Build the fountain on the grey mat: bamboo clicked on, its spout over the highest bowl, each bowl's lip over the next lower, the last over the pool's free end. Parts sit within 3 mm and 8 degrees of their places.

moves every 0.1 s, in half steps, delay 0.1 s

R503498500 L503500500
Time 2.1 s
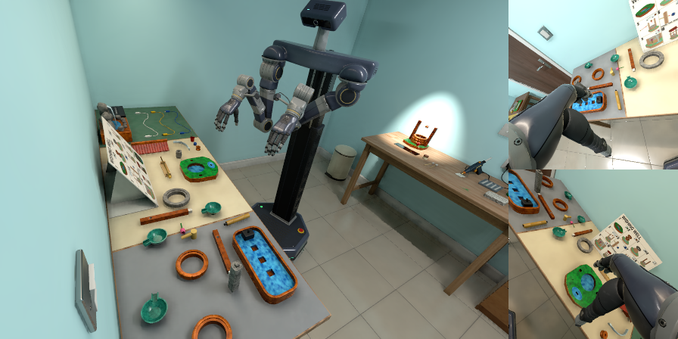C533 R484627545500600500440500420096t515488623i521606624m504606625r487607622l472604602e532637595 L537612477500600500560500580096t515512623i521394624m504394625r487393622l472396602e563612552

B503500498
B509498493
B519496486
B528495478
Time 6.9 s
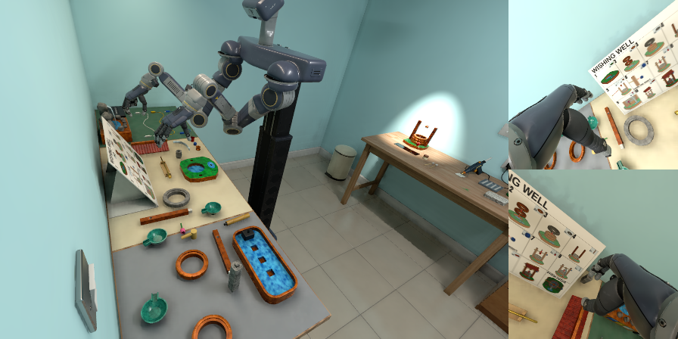C533 R363626546501600500413501451040t515520624i524575625m506575625r490540566l479539559e440626562 L437612465500600500587500550096t515512623i521394624m504394625r487393622l472396602e490612523

R402518499500502504500t500498500i500501500m500501500r501500500l500500501
R406532498m500505502
R419552499501502503500
R432572498
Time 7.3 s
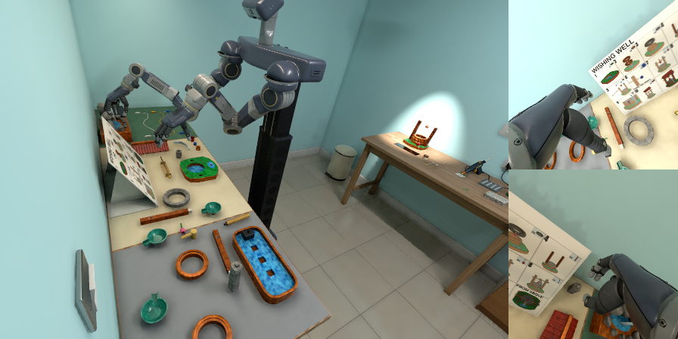C533 R342633546501600500412501452041t515520624i524575625m506575625r491540566l479539560e430619562 L437612465500600500587500550096t515512623i521394624m504394625r487393622l472396602e490612523

R451586498499502502500
R470596499r499500500
R485594499
R496584499
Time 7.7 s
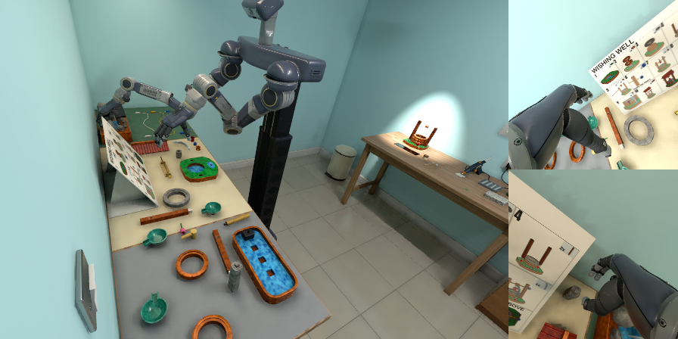C533 R334653546501600500412501453043t515518624i524576625m506576625r490540566l479539560e430619563 L436612465500600500587500550096t515512623i521394624m504394625r487393622l472396602e490612523

R503564499
R504544500
R504526500
hold
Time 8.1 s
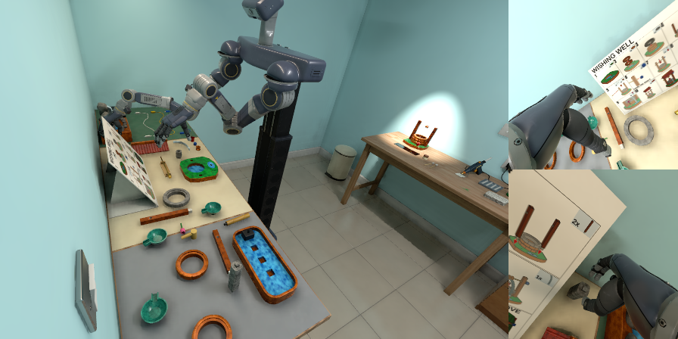C533 R334664546501600500412501453043t515518624i524576625m506576625r490540566l479539560e432620564 L437612465500600500587500550096t515512623i521394624m504394625r487393622l472396602e490612523

hold
hold
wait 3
R504496500
hold
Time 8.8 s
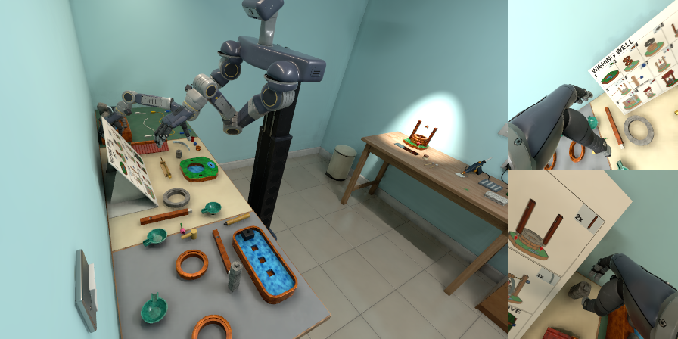C533 R334664546500600500412500453043t515518624i524576625m506576625r490540566l479539560e432621564 L437612465500600500587500550096t515512623i521394624m504394625r487393622l472396602e490612523

hold
R503500499
R498514499
R491532501501500503500
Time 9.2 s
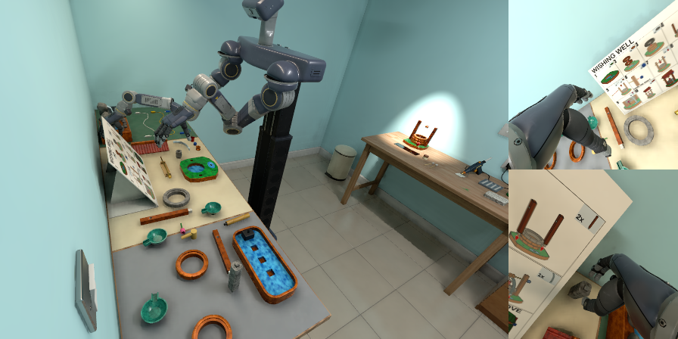C533 R334665546501600500412501453043t515518624i524576625m506576625r490540566l479539560e432620564 L437612465500600500587500550096t515512623i521394624m504394625r487393622l472396602e490612523

R493540502
R497540501
R501536498
R503528499
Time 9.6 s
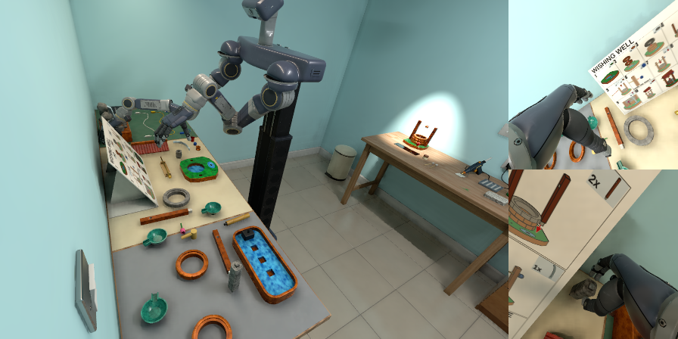C533 R332674546500600500412500453043t515518624i524576625m506576625r490540566l479539560e431620565 L436612465500600500587500550096t515512623i521394624m504394625r487393622l472396602e490612523

R504514500
R504504500
hold
Rt500504500i500496500m500496500
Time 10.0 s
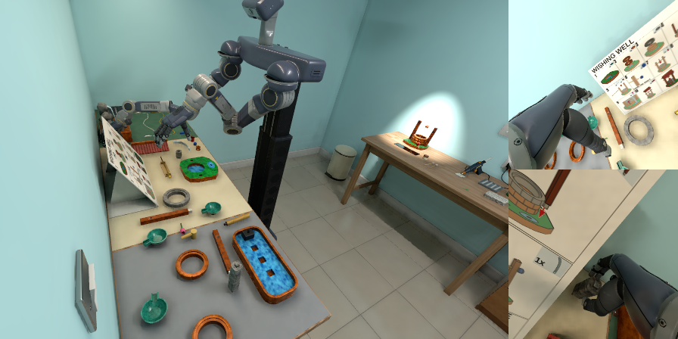C533 R332677546500600500412500453043t515518624i524576625m506576625r490540566l479539560e431620565 L437612465500600500587500550096t515512623i521394624m504394625r487393622l472396602e490612523

Ri500495500m500495500
Rt500504500i500495500m500495500
Rt500504500i500495500m500495500
Ri500495500m500495500
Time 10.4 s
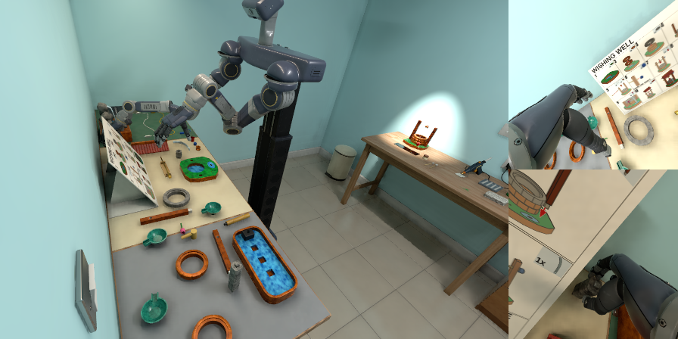C533 R332677546500600500412500453032t515523624i524569625m506570625r490540566l479539560e431620565 L437612465500600500587500550096t515512623i521394624m504394625r487393622l472396602e490612523

Rt500503500i500495500m500495500
Rt500499500i500499500m500497500
Rt500504499i500499499m500499499l500500499
Rt500508498i500498499m500498498r500500497l501500497
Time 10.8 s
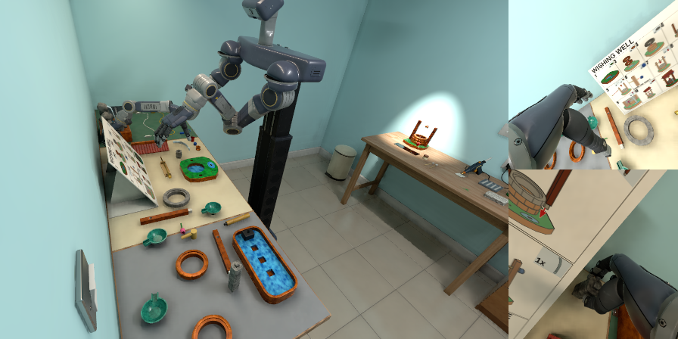C533 R332677546499600500412500453029t515523624i524567625m506567626r490540566l478539560e431620565 L437612465500600500587500550096t515512623i521394624m504394625r487393622l472396602e490612523

Rt500508499m500498499
Ri499497499m500497499r500500497l501500497
Rm500496499r500500497l501500497
hold
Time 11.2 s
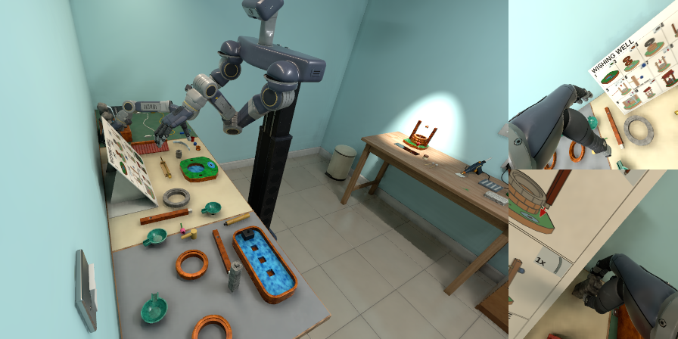C533 R332677546500600500412500453028t515524624i523567625m506567625r490540562l479539556e431620565 L437612465500600500587500550096t515512623i521394624m504394625r487393622l472396602e490612523

Rr500501497l500500498
Le496478522
Ri500497500r500501498l500501498 Le493454547
Le493442553
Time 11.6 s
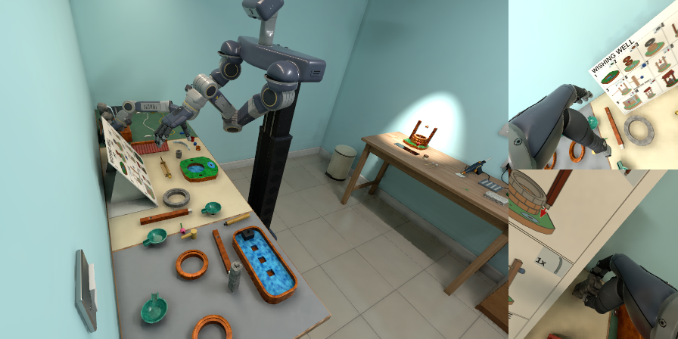C533 R332677546500600501412500453028t515524624i523567625m506567625r490540559l479540554e431620565 L436612464500600500587500550096t515512623i521394624m504394625r487393622l472396602e489608528

Le491436550
Rr500501499l500501499 Le493432547
Le494428543
Le498426540
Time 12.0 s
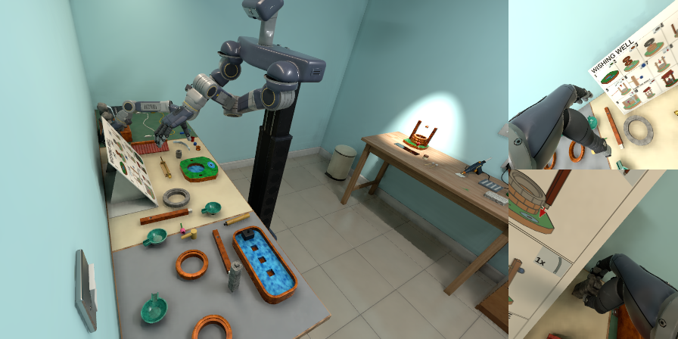C533 R332677546500600500412500453028t515524624i524567625m506567625r490541558l478541552e431620565 L437612465500600500587500550096t515512623i521394624m504394625r487393622l472396602e488593539

Le496420533
Le498426527
hold
hold
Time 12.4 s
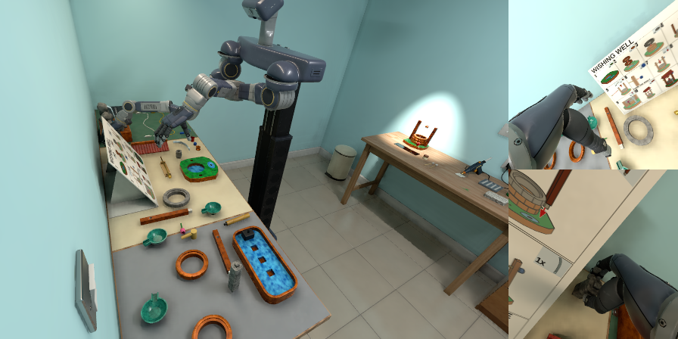C533 R332677546500600500412500453028t515524624i524567625m506567625r490541557l478541552e431620565 L437612465500600500587500550096t515512623i521394624m504394625r487393622l472396602e488579544

Le498496499
hold
hold
hold
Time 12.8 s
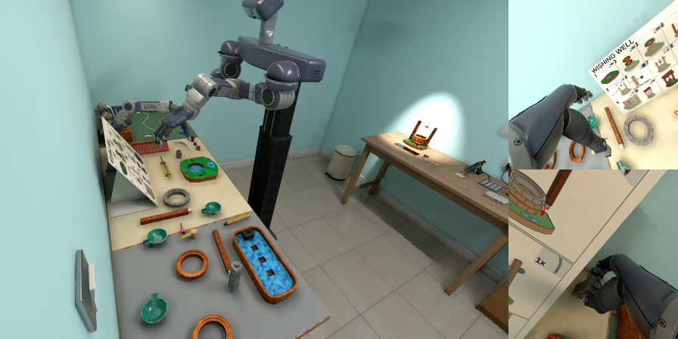C533 R332677546500600500412500453028t515524624i524567625m506567625r490541557l478541552e431620565 L437612465500600500587500550096t515512623i521394624m504394625r487393622l472396602e488578545

Lr500504501
Li501500500m501500500r500524499l501512505
Li502500500m502500500r501557481l504543504
Li502500500r502558455l507562480
Lr503535451l505548455
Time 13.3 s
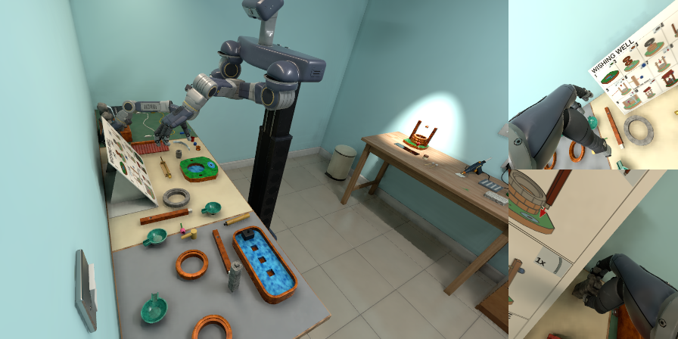C533 R332677546500600500412500453028t515524624i524567625m506567625r490541557l478541552e431620565 L437612465500600500587500550096t515512623i523395624m506394625r489451600l476442604e488579545

Lr501509467l502519458
Ll500501480
Lr500500495
R503490499 Ll501500498
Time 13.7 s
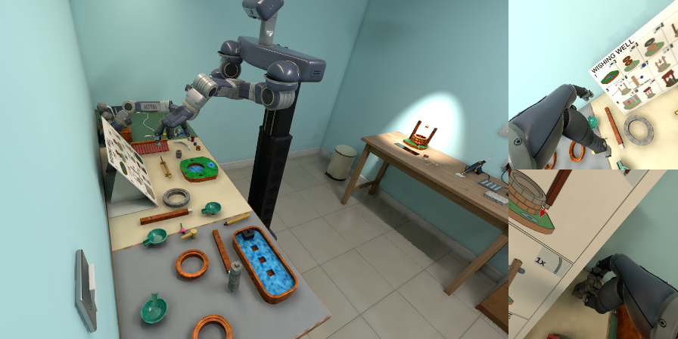C533 R332677546500600500412500453028t515524624i524567625m506567625r490541557l478541552e431620565 L437612465500600500587500550096t515512623i523394624m506394625r490460567l478462563e488579545

R503470499
R503444499 Ll501500498
R503416499t501507498m500497499r500501500
R503396499
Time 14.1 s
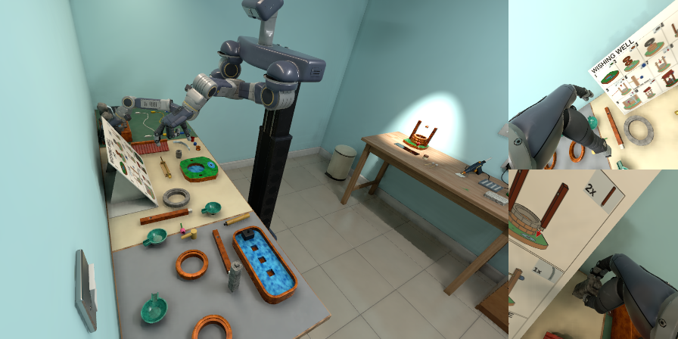C533 R332666546499600500412500453028t515524624i524567625m506567625r490542557l478541552e431620564 L436612465500600500587500550096t515512623i523394624m506394625r490460566l479462561e488579545

R502388501 Ll500499499
R502388501
R501386498
R503400499 Le498510495
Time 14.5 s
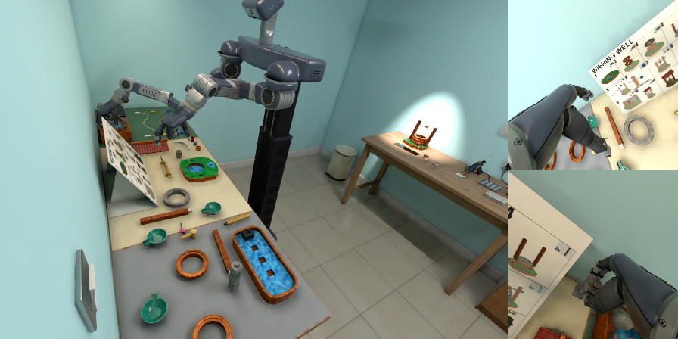C533 R332642546499600500412499453028t516524624i524567625m506567625r490542557l478541552e427616563 L437612465500600500587500550096t515512623i523394624m506394625r490460566l479461560e488579545

R502442501 Le498540484
Le499568474
R503496499 Le500576466
Le500574461
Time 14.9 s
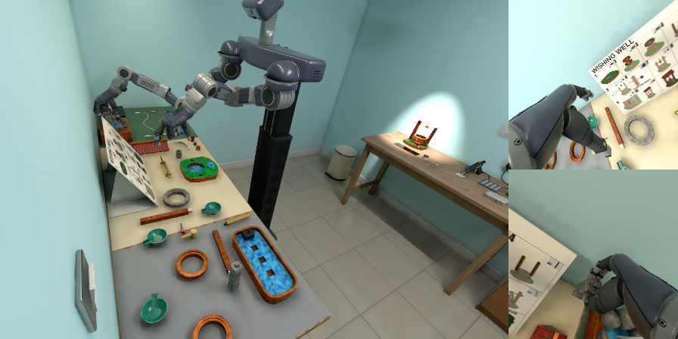C533 R332635546500600500412500453028t516524624i524567625m506567625r490542557l478541552e425614563 L437612465500600500587500550096t515512623i523394624m506394625r490460566l479461560e488591540

Le500568455
Le503566454
Le502560449
Le501556447
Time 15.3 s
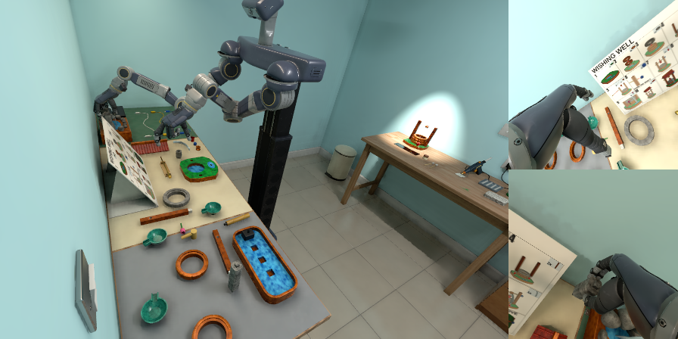C533 R332635546500600500412500453028t516524624i524567625m506567625r490542557l478541552e425614563 L437612465500600500587500550096t515512623i523394624m506394625r490460566l479461560e489606530

Le502550445
Le504546446
R504486500 L505502504t500495501i500508501m500505500e508540452
R506446500 L511508521502502501500t500488501i500515501m500512500e522532476
